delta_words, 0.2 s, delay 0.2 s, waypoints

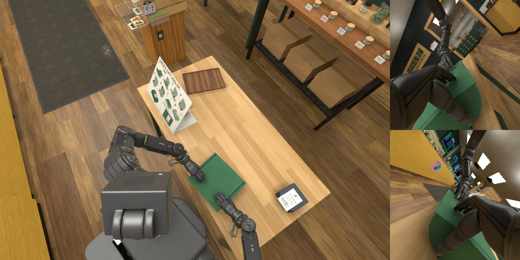R 156 1156 128, -22 88 42, -65 -45 61, 81, tips 13 -10 103, 17 82 106, 3 90 105, -11 90 102, -23 88 86. L 26 1156 269, 40 88 -26, -55 45 70, 81, tips 13 11 103, 18 -81 106, 3 -89 106, -11 -90 102, -23 -87 86. Base. Camera 1219, 1 90 44, 100 -1 0

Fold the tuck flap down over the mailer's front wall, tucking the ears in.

R down 1 tipaway 0 close 1t499501500i500497501m500500499r500500500l500500500 L down 1 away 1 tipaway 0 close 1t500499500i499506501m500500499r500500500l500499499 B500500500
